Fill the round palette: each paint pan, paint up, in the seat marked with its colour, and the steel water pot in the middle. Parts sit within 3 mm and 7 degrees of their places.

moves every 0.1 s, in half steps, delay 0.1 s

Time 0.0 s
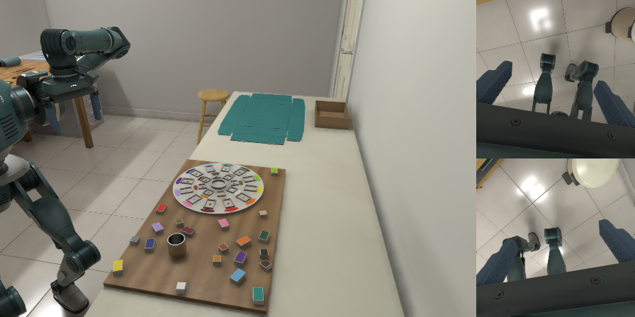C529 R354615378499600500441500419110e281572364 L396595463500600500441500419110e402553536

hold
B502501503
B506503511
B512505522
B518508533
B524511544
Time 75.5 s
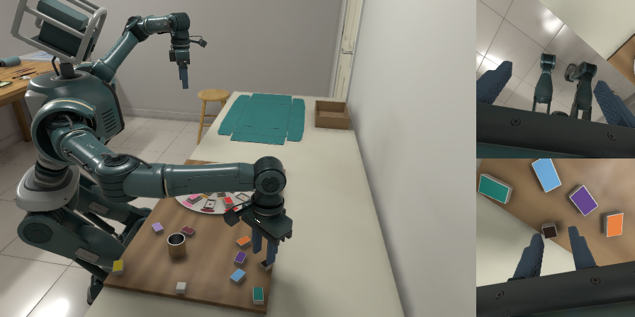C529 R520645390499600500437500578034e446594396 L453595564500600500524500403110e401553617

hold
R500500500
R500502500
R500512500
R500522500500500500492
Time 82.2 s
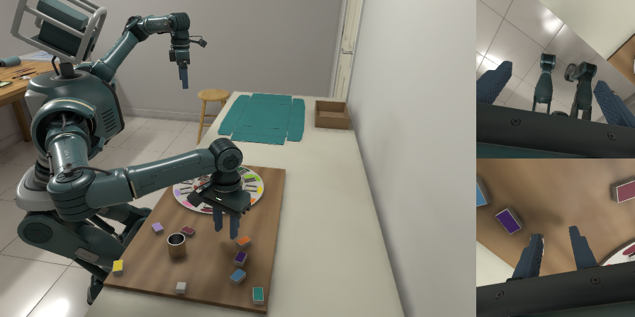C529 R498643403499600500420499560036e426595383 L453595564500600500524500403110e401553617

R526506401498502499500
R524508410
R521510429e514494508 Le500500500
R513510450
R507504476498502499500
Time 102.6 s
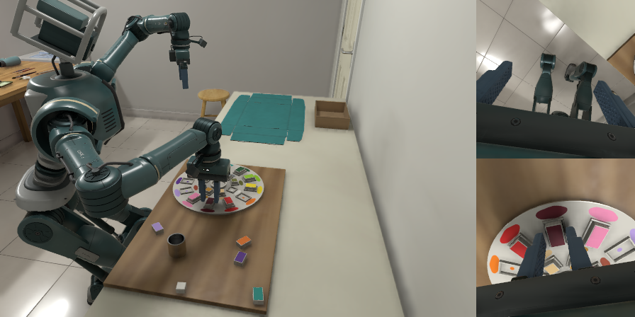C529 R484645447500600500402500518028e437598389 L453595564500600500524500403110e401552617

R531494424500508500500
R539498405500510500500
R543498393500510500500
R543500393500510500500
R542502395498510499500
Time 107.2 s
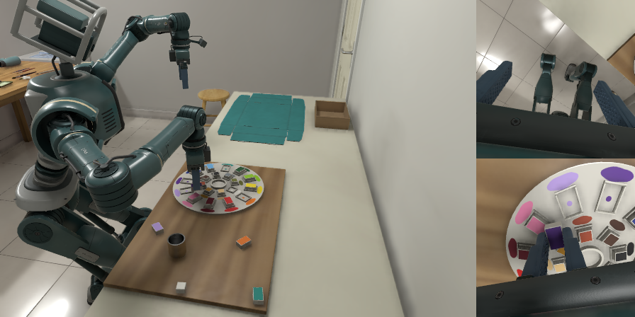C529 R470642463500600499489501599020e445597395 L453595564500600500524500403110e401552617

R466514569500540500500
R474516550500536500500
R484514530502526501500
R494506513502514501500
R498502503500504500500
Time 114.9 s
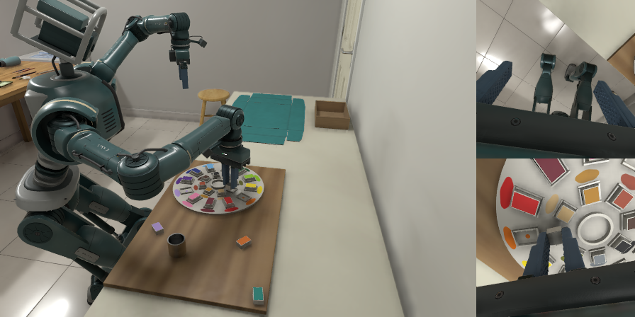C529 R499644464499600499418500557018e454598406 L453595564500600500524500403110e401552617

hold
hold
hold
hold
R501506498
R501510498
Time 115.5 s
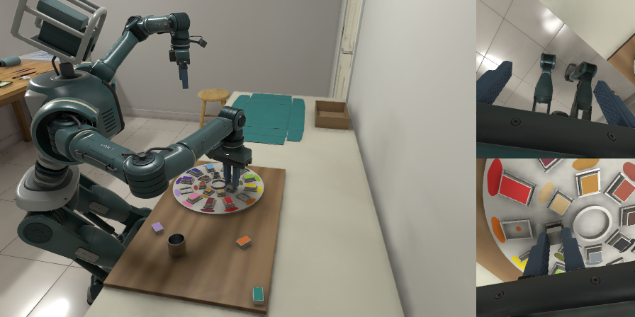C529 R499645466499600499416500555018e454599406 L453595564500600500524500403110e401552617

R500514497
R498514499500500500510
R500510500500500500508
hold
hold
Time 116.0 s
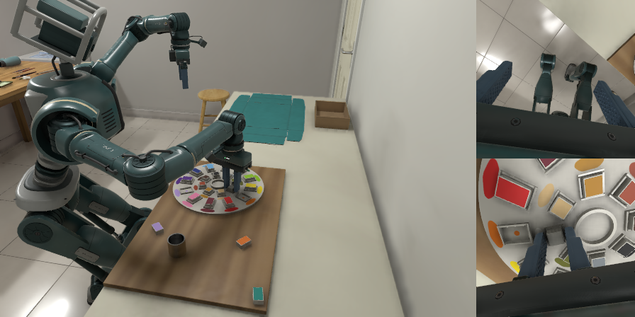C529 R499648465499600499416500555026e454600406 L453595564500600500524500403110e401552617

R500498500
R500484500
R500472497500498500510
R503474478500496500500
R507486451500492500500
R512494423500488500500
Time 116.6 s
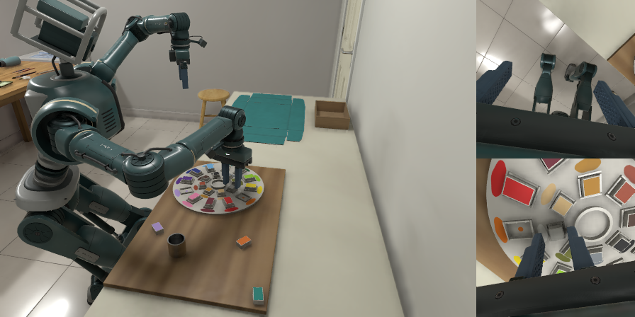C529 R500644463499600499415500553036e452598404 L453595564500600500524500403110e401552617

R515496405500484500500
R515498395500482500500
R516500394500482500500e458492459
R516500394500482500500
R517500392500480500500
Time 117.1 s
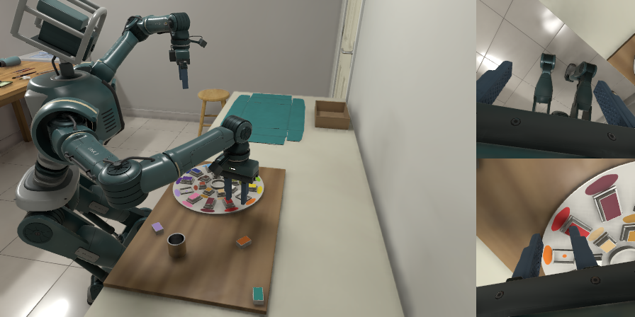C529 R503643440499600500409500542036e444598395 L453595564500600500524500403110e401552617

R517500395500480500500
R517500395500482500500
R516500394498482499500
R516500394498482499500
R515500395500482500500
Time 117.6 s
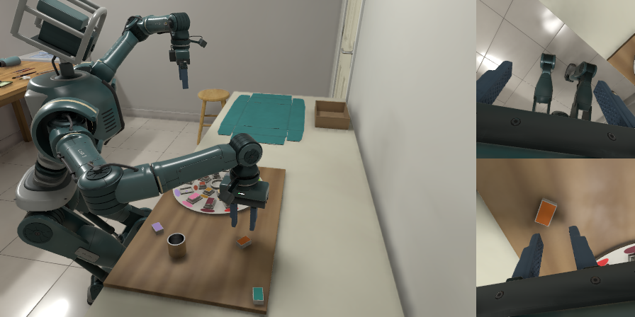C529 R508643413499600500403499526036e437597389 L453595564500600500524500403110e401552617

R516500394500480500500
R516502394498480499500
R516502397498482499500
R517504402498482499500
R516506411498484499500
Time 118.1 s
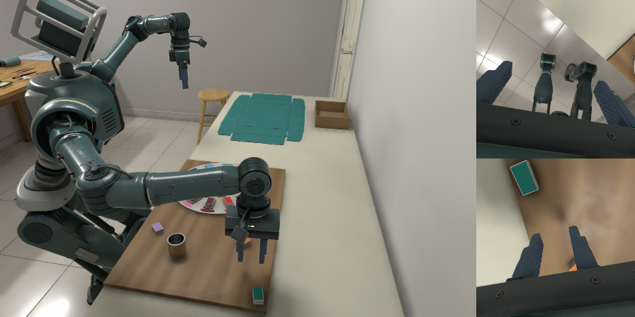C529 R513643383499600500400499508036e439597391 L453595564500600500524500403110e401552617

R512508430498486499500
R508508454
R504506476498496499500
hold
hold
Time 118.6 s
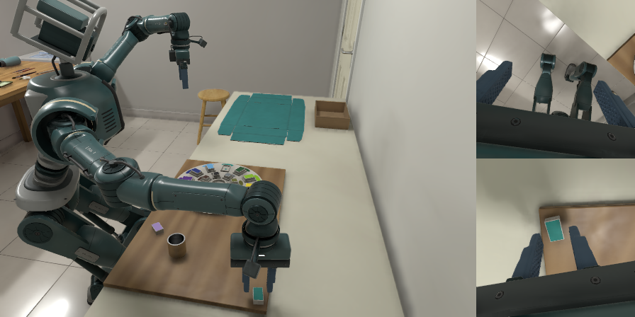C529 R515645369500600500400500500036e444596395 L453595564500600500524500403110e401552617

hold
R502512501
R502524501500500500492
R500524500
R500516500
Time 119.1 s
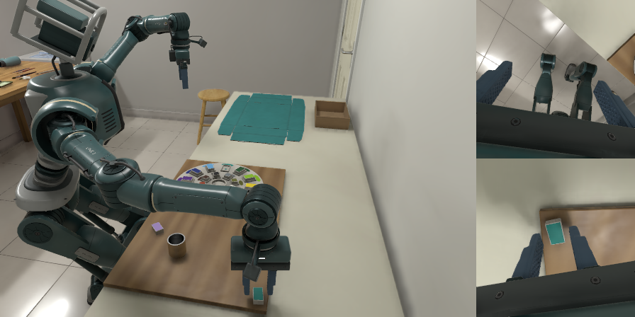C529 R515648370500600500400500500032e444598395 L453595564500600500524500403110e401552617

hold
hold
hold
R500500500500500500488
hold
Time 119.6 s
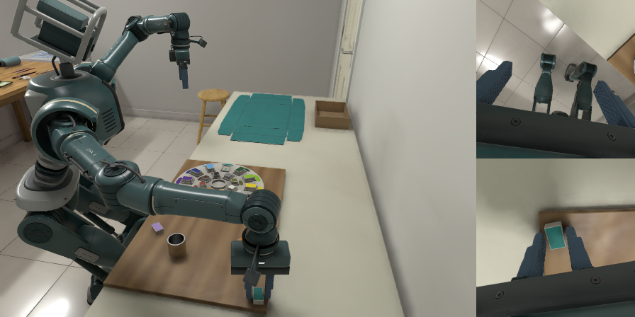C529 R515650370500600500400500500024e444598395 L453595564500600500524500403110e401552617

hold
hold
R500492500
R500480500
R498468513
R496464534
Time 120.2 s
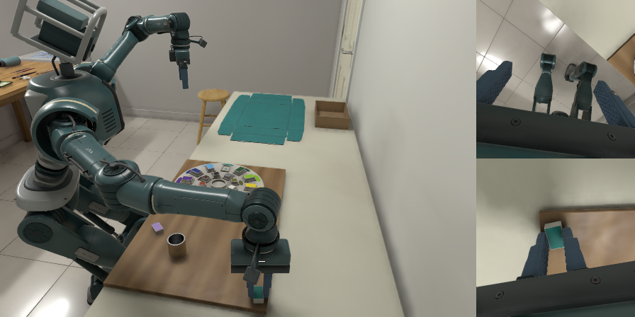C529 R515647370500600500400500500020e444597394 L453595564500600500524500403110e401552617

R491468562500502500500
R486480586502504501500
R483492601502504501500e473496479 Le500500500
R484498606502504501500
R483500608502504501500
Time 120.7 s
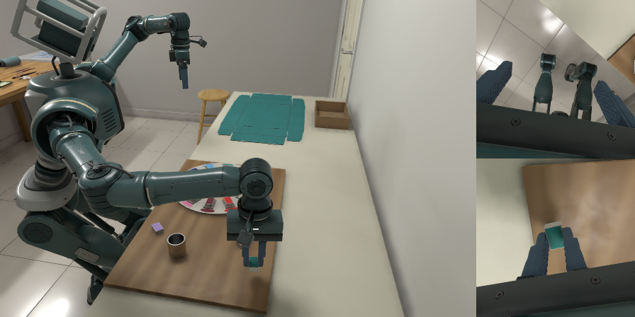C529 R512641386500600499400500502020e438596390 L453595564500600500524500403110e401552617

R483502608502506501500
R484500606
R483500608502504501500
R483500605500504500500
R484502606500504500500
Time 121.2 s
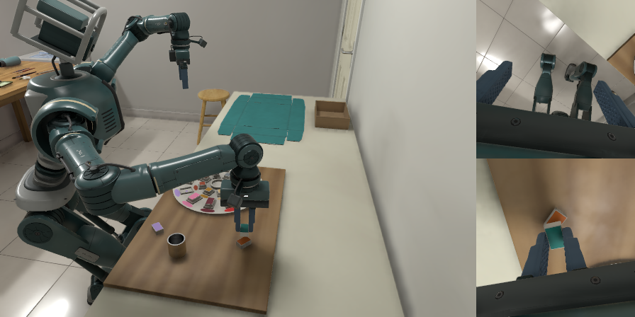C529 R508641414500600499400500506020e437597389 L453595564500600500524500403110e401552617

R484500606502504501500
R484500606502506501500
R483500605e535496530
R483500605500504500500e537496534
R483500605500504500500e540496538
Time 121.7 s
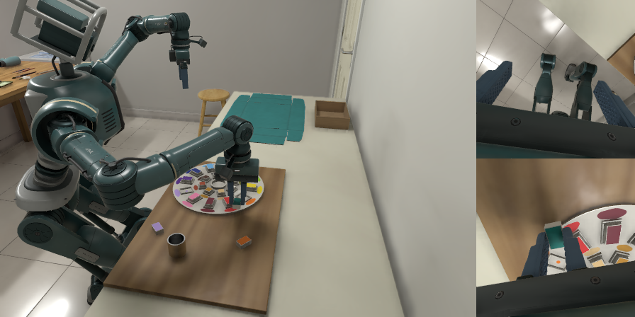C529 R502641444500600499401500510020e447597397 L453595564500600500523500403110e401552617

R484500603500504500500
R484500606502504501500
R484500606502506501500
R483502605
R484502603500504500500
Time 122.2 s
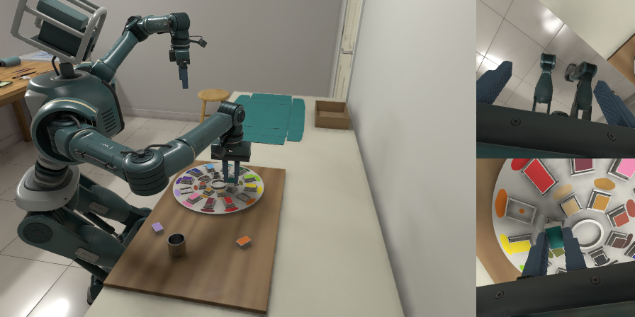C529 R498641471499600499401499515020e458597411 L453595564500600500524500403110e401552617

R483506601500504500500
R484510596500504500500
R487514581501504498500
R491516558
R496514534
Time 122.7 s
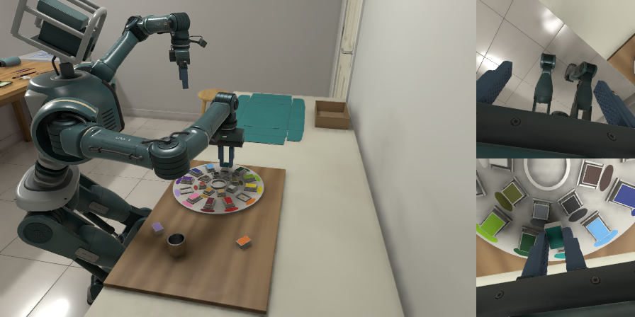C529 R494643493499600499402499518020e465598425 L453595564500600500524500403110e401552617

hold
R499500504
hold
hold
R500504500
R500510500
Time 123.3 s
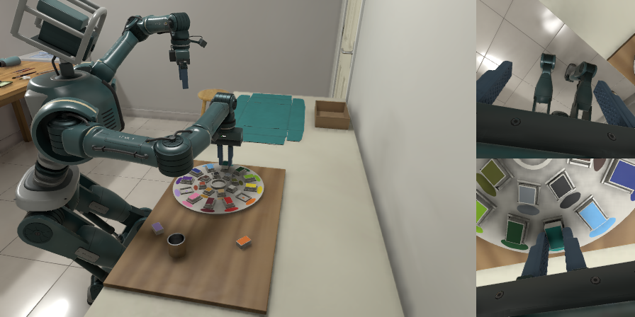C529 R493645498500600500402500518020e466599428 L453595564500600500524500403110e401552617

R500514500
R501514498500502500510
R501508498500502500508
R500504500
hold
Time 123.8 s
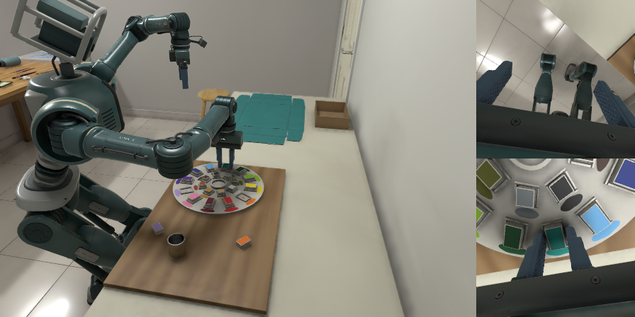C529 R493648498500600500402500519028e466600428 L453595564500600500524500403110e401552617

R500498500
R500486500
R501472496500500500508
R504474476500504500500
R507486451500512500500
R512494420500518500500e475492438
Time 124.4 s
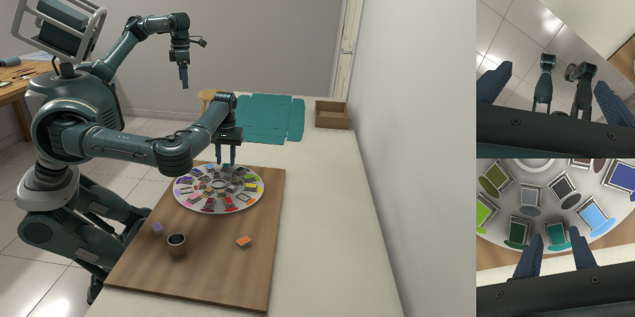C529 R494644495500600500402500521036e465598425 L453595564500600500524500403110e401552617

R516496401500522500500e466494427
R516498389500524500500e459494422
R516502389499526502500
R516500389500526500500
R516500389500526500500
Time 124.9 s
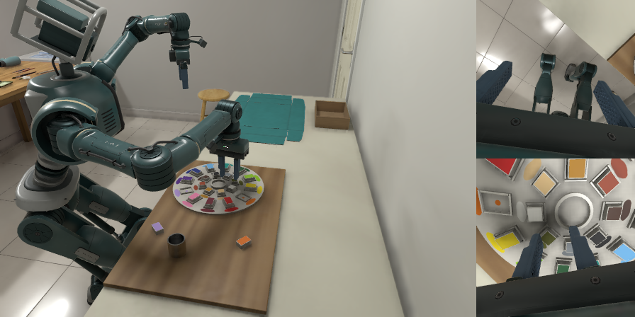C529 R498643471500600500408500539036e457597409 L453595564500600500524500403110e401553617

R516500389500526500500
R516500389499526502500
R516500389500524500500
R516500389498524499500
R518500391498524499500
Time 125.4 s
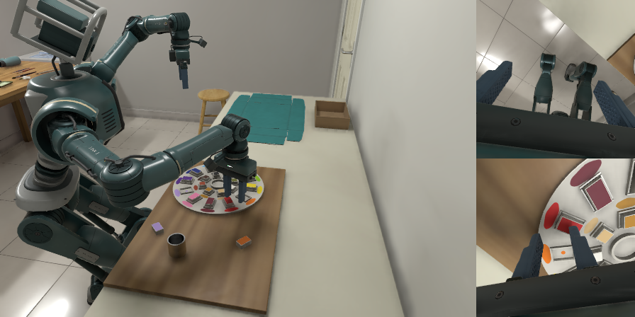C529 R503643440500600500420500560036e443597393 L453595564500600500524500403110e401552617

R517502392500526500500
R516506397500524500500
R513508404500522500500
R510510426498516499500
R508510450498512499500
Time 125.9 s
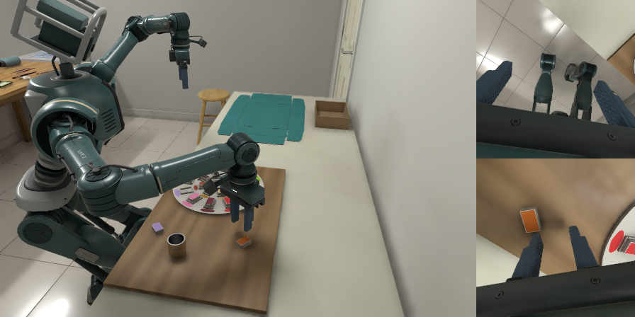C529 R507644416499600500434499575036e437598389 L453595564500600500524500403110e401552617

R506506475
R501502491
hold
R500500500
R500502500
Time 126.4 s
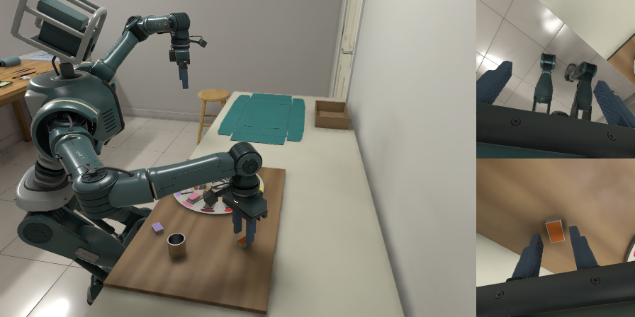C529 R508645409500600500438500578036e436598388 L453595564500600500524500403110e401552617

R500512500
R500522500500500500492
R500524500
R500516500
R499508502
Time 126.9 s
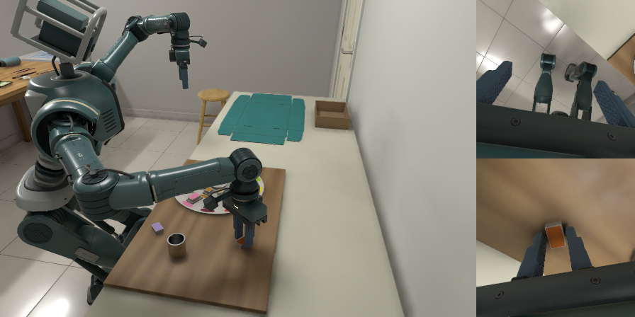C529 R508649409500600500438500578028e435599388 L453595564500600500524500403110e401552617

hold
hold
R500500500500500500488
hold
hold
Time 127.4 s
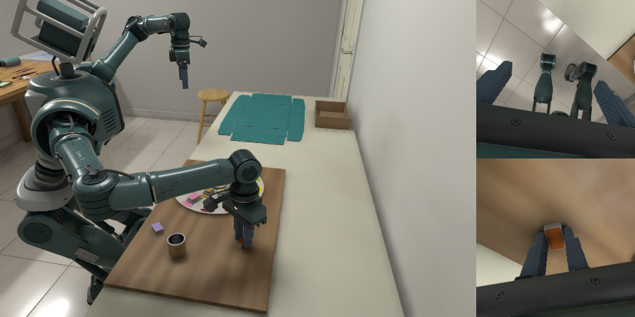C529 R507650409500600500438500578021e435599388 L453595564500600500524500403110e401552617

hold
R500498500
R500486500
R500472503500502500500
R502464511500514500500
R501464523500526500500e511486505
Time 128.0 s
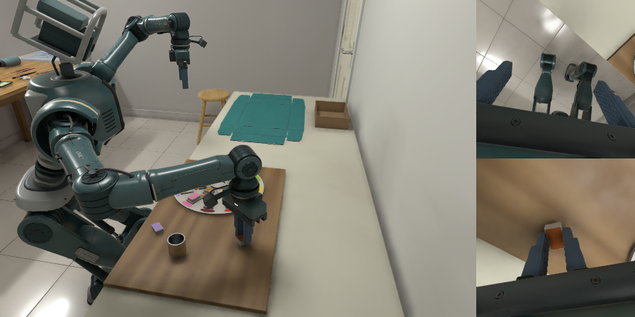C529 R508645410500600500441500580020e436598388 L453595564500600500524500403110e401552617

R501474537500536500500
R501484547500538500500
R502494553500540500500
R502498553500540500500
R500500552502540501500
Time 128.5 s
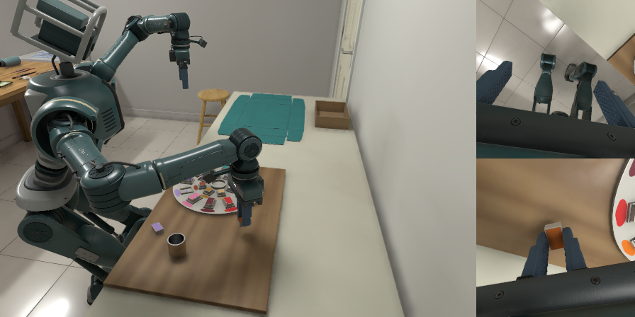C529 R508641421500600499471501596020e440597391 L453595564500600500524500403110e401552617

R500500552502540501500
R502500550500540500500
R500502552500540500500
R500502552500540500500
R500500552500540500500
